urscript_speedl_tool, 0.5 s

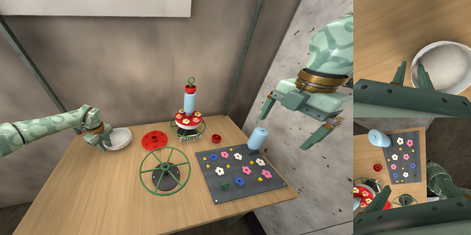R 292 224 239, 1 100 1, 32 0 -95, 110. L -373 507 399, 0 100 0, 39 0 92, 28. Base. Head 0 38. Camera 542, 0 61 79, 100 0 0

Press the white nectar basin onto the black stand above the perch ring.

speedl(in_tool([0.000, 0.000, 0.000, 0.00, 0.00, 0.00]), a=5) # right
rq_move(0) # right
speedl(in_tool([-0.001, 0.000, 0.007, 0.00, 0.00, 0.00]), a=5) # left
rq_move(254) # left
set_base([0.000, 0.000, 0.000])
set_head([0.00, 0.00])
